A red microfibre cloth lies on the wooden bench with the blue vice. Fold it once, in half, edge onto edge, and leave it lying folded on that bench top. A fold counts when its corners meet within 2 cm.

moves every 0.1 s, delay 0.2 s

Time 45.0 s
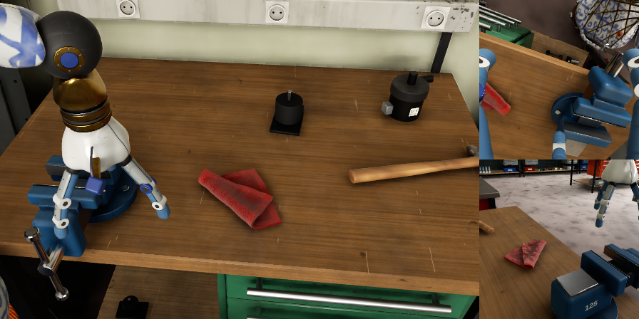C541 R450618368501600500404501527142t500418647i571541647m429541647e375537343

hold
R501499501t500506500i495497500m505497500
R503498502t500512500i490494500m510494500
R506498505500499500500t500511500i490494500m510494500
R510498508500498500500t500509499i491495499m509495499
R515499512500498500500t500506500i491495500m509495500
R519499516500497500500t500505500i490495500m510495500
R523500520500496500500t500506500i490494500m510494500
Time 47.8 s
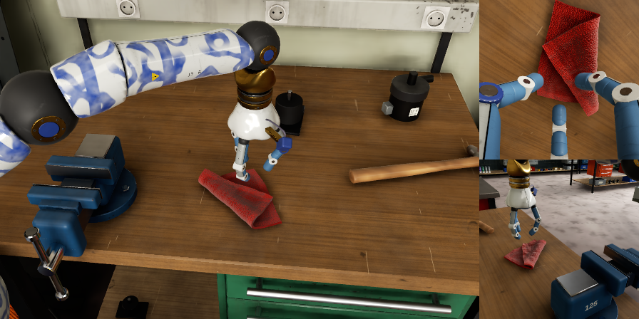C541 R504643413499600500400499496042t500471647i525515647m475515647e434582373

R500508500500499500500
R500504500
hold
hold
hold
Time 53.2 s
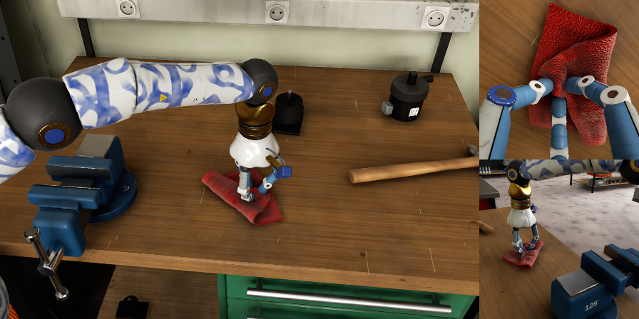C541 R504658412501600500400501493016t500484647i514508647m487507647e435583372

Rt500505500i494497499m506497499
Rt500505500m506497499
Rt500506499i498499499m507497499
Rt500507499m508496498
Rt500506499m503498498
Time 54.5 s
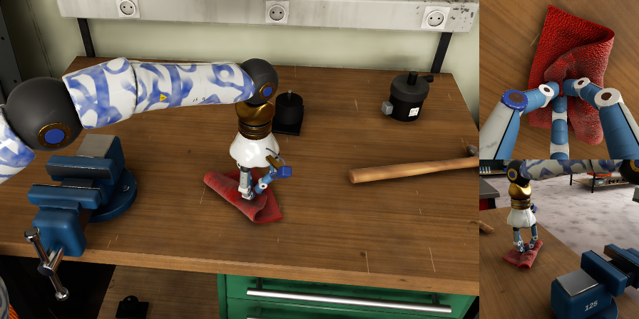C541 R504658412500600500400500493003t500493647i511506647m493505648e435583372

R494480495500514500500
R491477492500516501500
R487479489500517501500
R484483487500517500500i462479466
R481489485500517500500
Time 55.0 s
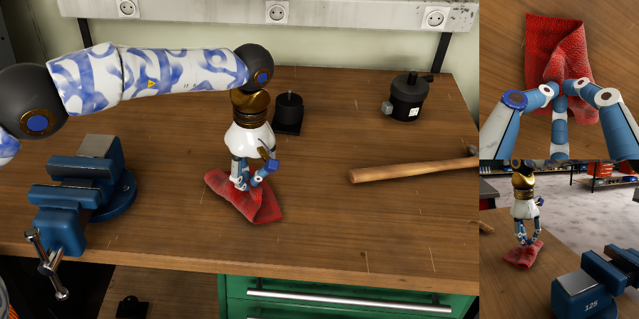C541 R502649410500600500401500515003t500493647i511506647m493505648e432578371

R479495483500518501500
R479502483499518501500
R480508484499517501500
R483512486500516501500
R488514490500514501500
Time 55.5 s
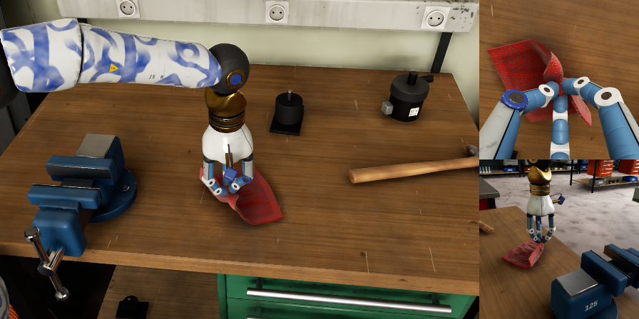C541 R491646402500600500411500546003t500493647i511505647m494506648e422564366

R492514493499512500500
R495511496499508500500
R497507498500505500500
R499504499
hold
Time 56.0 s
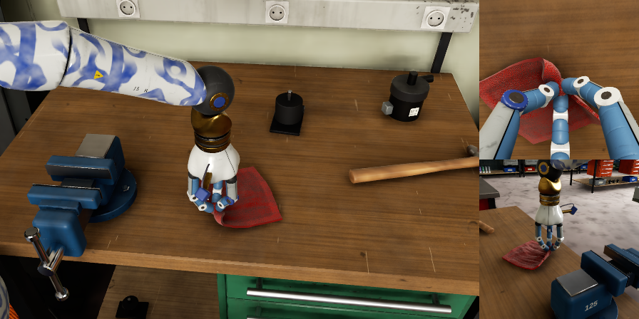C541 R486653397500600500422500563002t500493647i512505647m494506648e419560365

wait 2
R500499500t500526481i465482471m532479469
R500498501t500504493i485494489m511491488
R502496501t500480499i511509499m484507498
R504496501t500475500i521515500m473514500
R508496502t500469501i524518501m470517501
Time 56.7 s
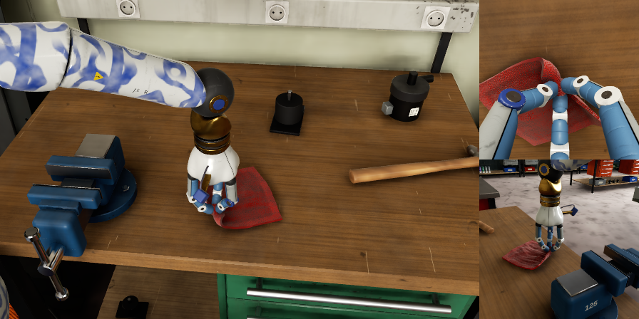C541 R486653398500600500423500564004t500491646i512503646m494504646e419560365

R510497504t500483501i516510501m482510501
R512501505t500494500i505503500m494504500
R511506504
R509511503m501500500
R503513501
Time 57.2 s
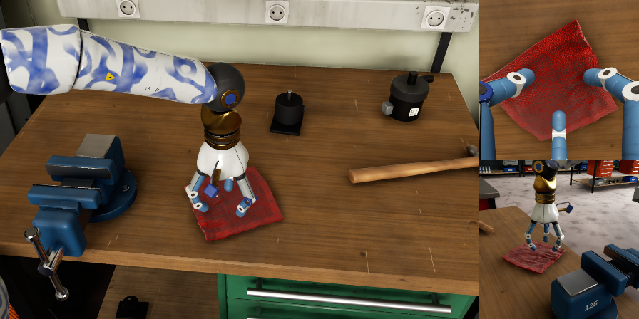C541 R491652399500600500423500564062t500461647i534520647m466519647e421563366

R494508498
R484503494
R476499491
R472499490
R471498490
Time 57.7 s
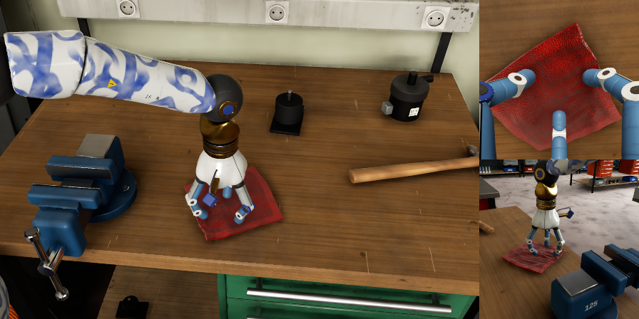C541 R488656398500600500423500564061t500462647i533519647m467519647e422563366

R471495490
R476488492
R483480494
R493471497
R501463500
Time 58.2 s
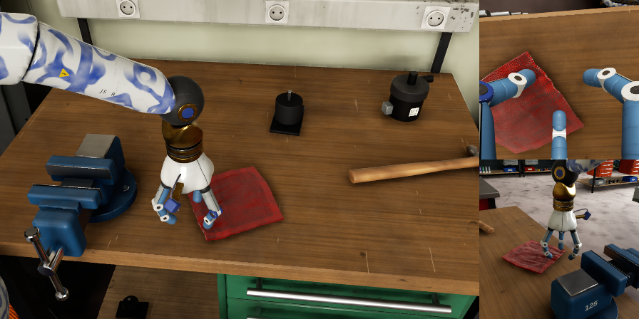C541 R475653393500600500423500564061t500462647i533519647m467519647e411553362

R510460504
R516460506
R518466506
R516472506
R512481504
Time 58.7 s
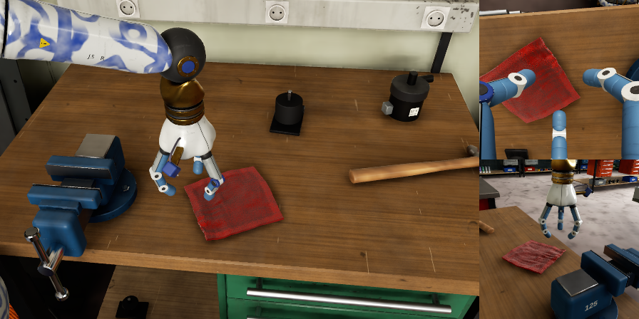C541 R478634394500600500423500564061t500462647i533519647m467519647e407550360

R508489503
hold
hold
hold
R507501498500497500500t500505500i496498500m504497500
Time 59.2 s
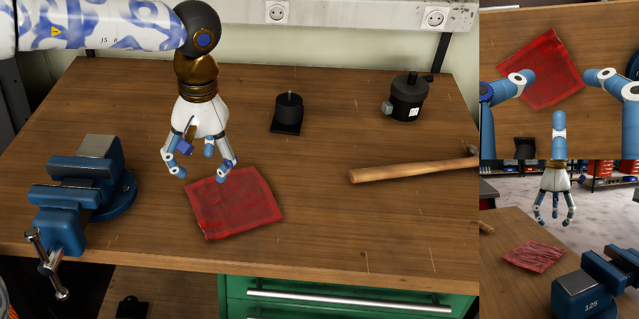C541 R482627396500600500423500564061t500462647i533519647m467519647e410552361

R515504495500493500500
R525511491500487500500t500505500i496498500m504497500
R531519488500483500500t500505500i496497500m504498500
R532527488501480500500t500504500i496497500m504498500
R529532490501480499500t500503499i496498499m504498499
R521536492500480499500t500510497i488493496m513493496
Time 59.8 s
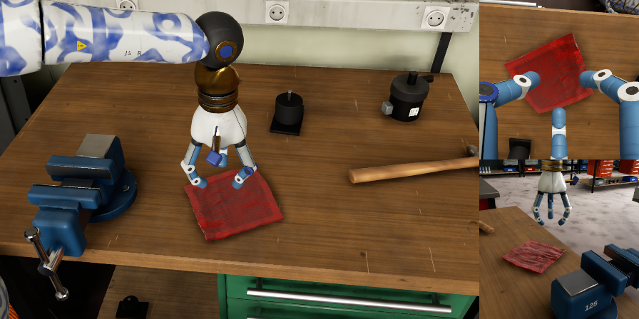C541 R491631393499600500414500551049t500468646i529517647m471516647e418558361

R514536494500482499500t500501500i498499500m502499500
R508529497501486499500t500506499i493496498m507496498
R503519499501491499500t500495502i505503502m495503502
R500509500500496499500
hold
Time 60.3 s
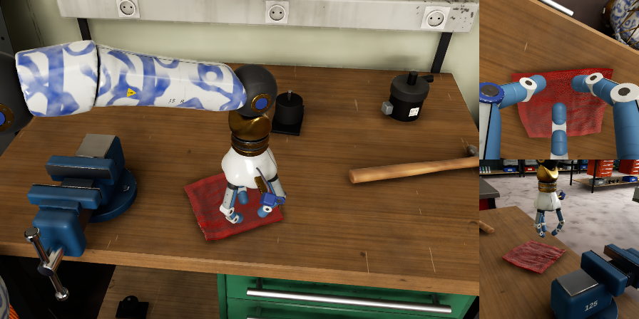C541 R501648389499600500402499520033t500475645i521512645m479512645e428567360

hold
hold
R500501500
R499505499
R499510499
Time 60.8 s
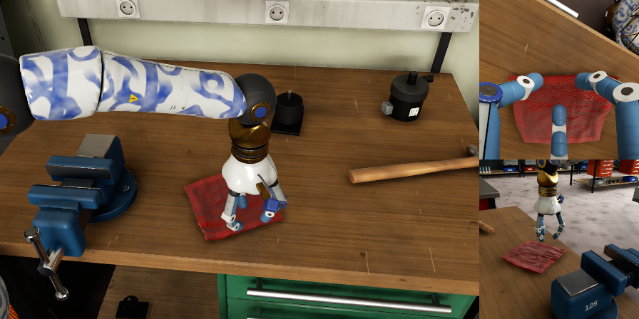C541 R502650389500600500401500516042t500471647i525514646m475514646e429568360

R499513499
R499514499
R499512499
R499509499
R499507499
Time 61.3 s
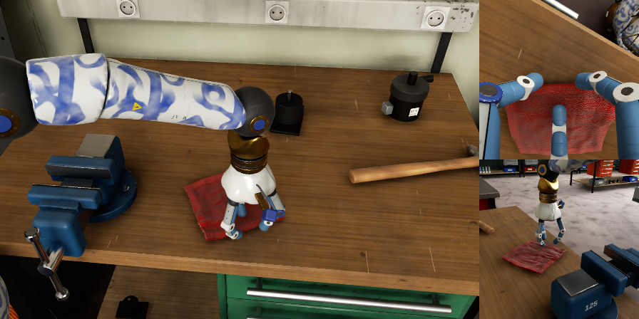C541 R501656389500600500401500516042t500471647i525514646m475514646e430569360

R499505500
R500504500
R500503500
R500503500
hold
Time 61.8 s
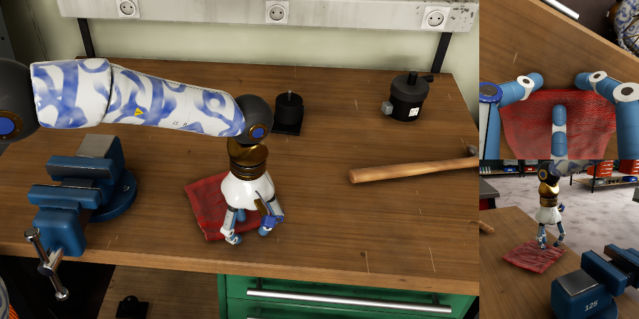C541 R501659388500600500401500516042t500471647i525514646m476514646e430569360

Rm499501501
Rm498501501
hold
Rm498501502
Rt500503500i498499500m500500501
Rt500505500i496498500m502498501
Rt500505500m503498501
Rt500505500i496498500
Rt500505500i496498500m503498501
Rt500505500i496498500m503498501
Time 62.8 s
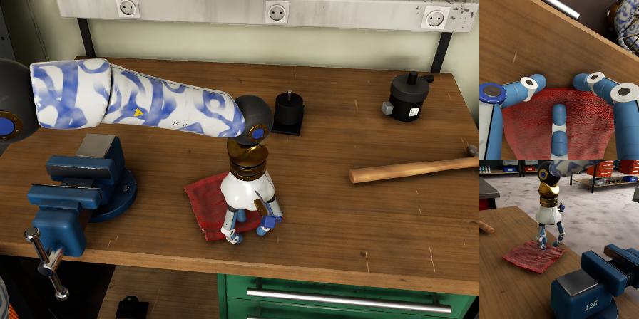C541 R501659389500600501401500516035t500475647i522513646m477513646e430569360

Rt500505500i496498500m503498501
Rt500505500i496497500m503498501
Rt500505500i496497500m503498501
Rt500505500i496497500m503498501
Rt500505500i496498500m503498501
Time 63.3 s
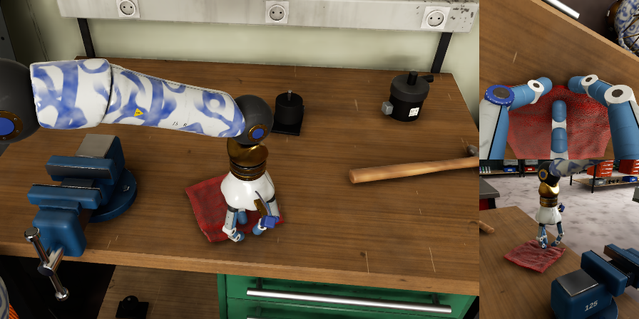C541 R501659389500600501401500516022t500483647i517510647m483510646e430569360

Rt500505500i495498500m503498501
Rt500505500i495498500m503498501
Rt500506500i495498500m503498501
Rt500506500i495497500m499500501
Rt500507499i494497499
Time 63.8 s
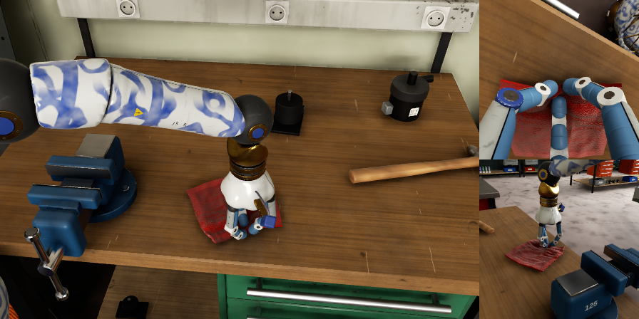C541 R501659389500600501401500516009t500490647i512506647m488507646e430569360

Rt500503499i493496499m499500500
Rt500502498i493496498
R500503500t500505498i496497498m502498499
Rt500516492i483490488m516491491
Rt500526483i471483475m528484479
Rt500532476i466479465m534479469
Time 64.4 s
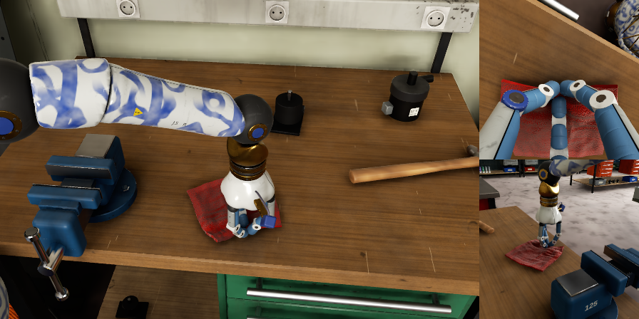C541 R501659388500600500401500516005t500493648i507505648m487508647e430569360

hold
Rt500530477m533479470
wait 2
R500497501
R499493502
R498487506500501500500
R496482510i468479467
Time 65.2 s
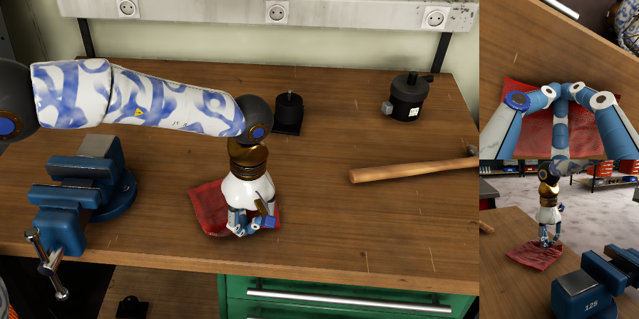C541 R501659388500600500401500516000t500496647i504505646m490508646e430569360

R494481516499501500500
R493484520499501500500
R492490523500501501500
R491495524500502501500
R491500525
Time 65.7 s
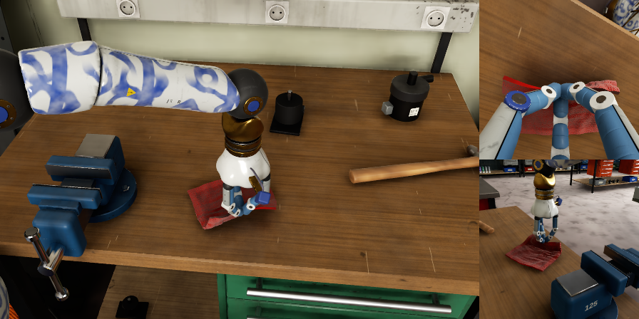C541 R499651395500600499402500518000t500496647i504505646m490508646e427567362

R491504524500501500500
R492507520
R494508516500501500500
R496508510
R498506506
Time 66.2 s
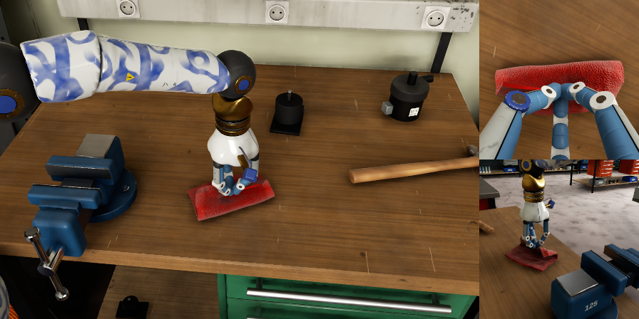C541 R494651407500600499402500520000t500496647i504505646m490508646e426569368

hold
hold
R500500500
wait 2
R499500503
R498500505t500529478m532479471
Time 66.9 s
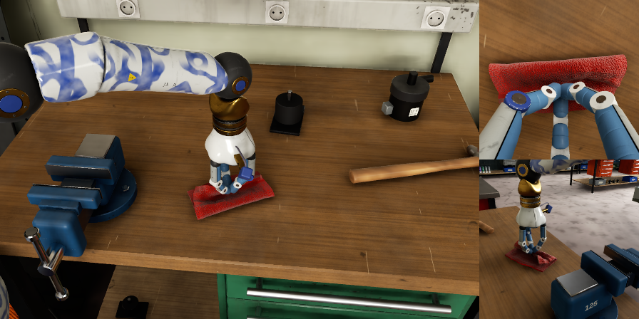C541 R493654410500600499402500521000t500496647i504505646m490508646e426570370

R498499504t500516487i480486480m521485482
Rt500487499i506501497m498499497
R501498498t500473501i526513501m480510501
R501498497t500469501i530517502m477513502
R502497494t500475501m479512503
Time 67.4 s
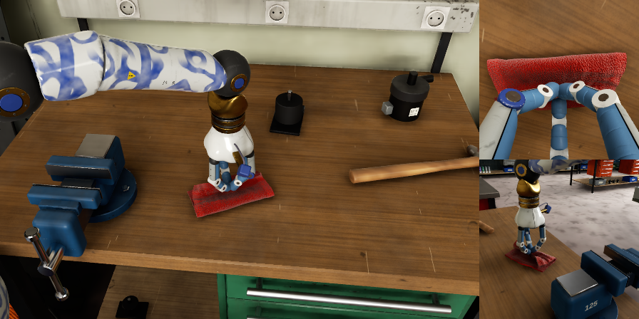C541 R492653411500600499402500521004t500490645i506503643m488506644e426570371

R502497492t500489500i511506501m491505501
R503499491t500497500i503502500
R503502491
R502505493
R501506497
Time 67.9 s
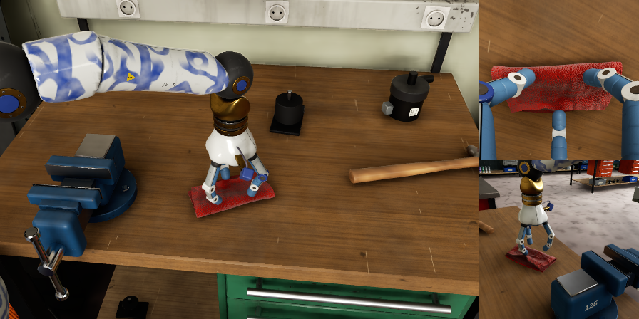C541 R494652408500600500402500521061t500461647i533519647m467519647e426569369

R498504505
R496501513
R494499520
R492499525
R491498528
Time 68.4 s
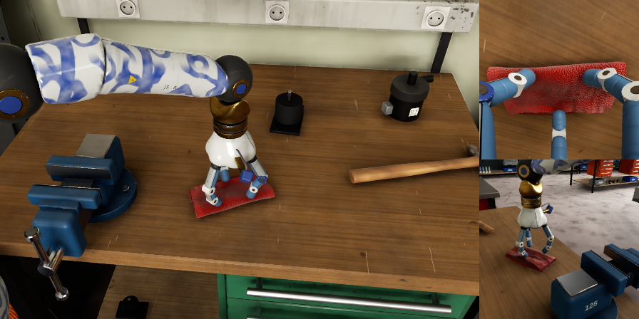C541 R493654410500600499402500521061t500461647i533519646m467519647e427570369

R491496528
R492489524
R494481518
R498471507
R501464499
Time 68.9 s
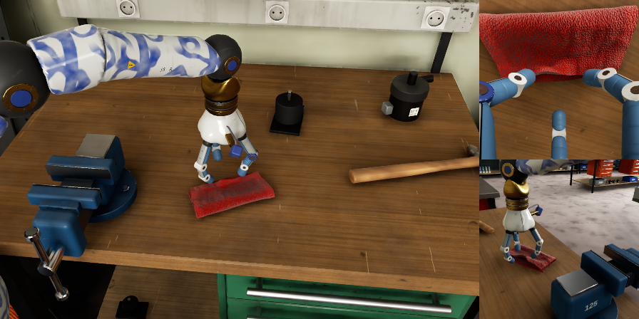C541 R489651423500600499402500521061t500461647i533519646m467519647e425572376

R504459490
R505460485
R506464482
R505471484
R504481488
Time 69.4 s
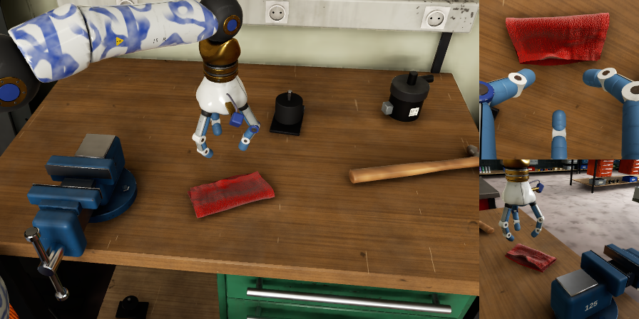C541 R490632420500600500402500521061t500461647i533519646m467519647e423569374

R502489493
R501496497
hold
hold
hold
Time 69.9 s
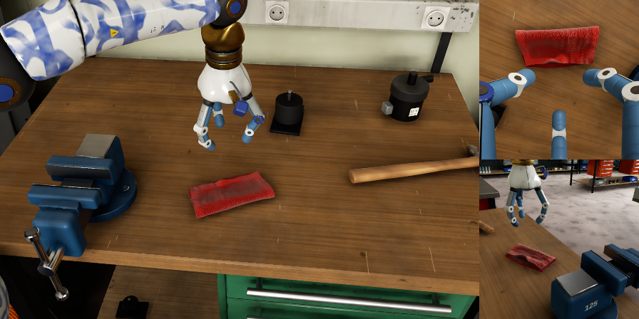C541 R491625416500600500402500521061t500461647i533519646m467519647e423567372

hold
hold
hold
hold
hold
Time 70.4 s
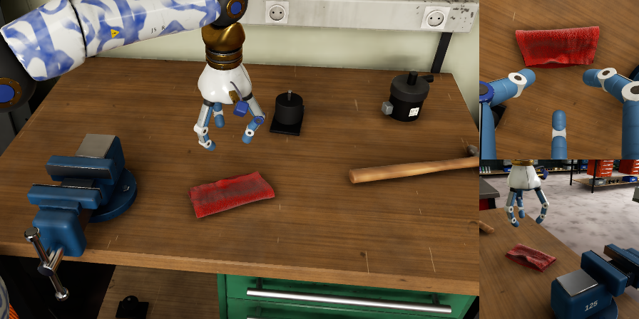C541 R491625416500600499402500521061t500461647i533519646m467519647e423568372

hold
hold
hold
hold
hold
